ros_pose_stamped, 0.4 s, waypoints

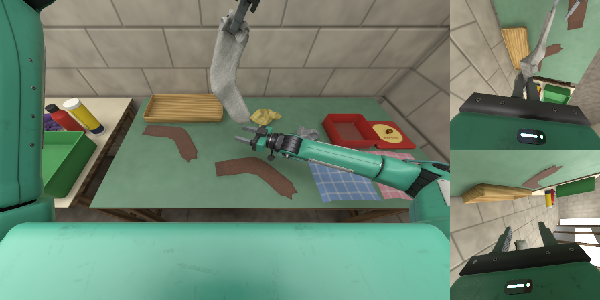R 572 -71 167, 48 86 -19, -87 49 0, 59. L 596 -29 541, 41 33 -85, -90 31 -31, 8. Base. Head 0 54. Camera 128 -2 661, 58 0 -81, 0 -100 0
right_pose: {position: {x: 0.5717, y: -0.0713, z: 0.1666}, orientation: {x: -0.392, y: 0.665, z: 0.321, w: 0.549}}
right_gripper: {position: 0.0586}
left_pose: {position: {x: 0.5963, y: -0.0291, z: 0.5413}, orientation: {x: -0.587, y: 0.763, z: 0.008, w: 0.272}}
left_gripper: {position: 0.0077}
base: {forward: 0.0000, left: 0.0000, turn_left: 0.000}
head: {pan: 0.002, tilt: 0.948}

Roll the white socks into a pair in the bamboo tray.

right_pose: {position: {x: 0.5714, y: -0.0731, z: 0.1641}, orientation: {x: -0.427, y: 0.681, z: 0.312, w: 0.506}}
left_pose: {position: {x: 0.5960, y: -0.0291, z: 0.5414}, orientation: {x: -0.587, y: 0.763, z: 0.008, w: 0.271}}
left_gripper: {position: 0.0048}
base: {forward: 0.0000, left: 0.0002, turn_left: 0.000}
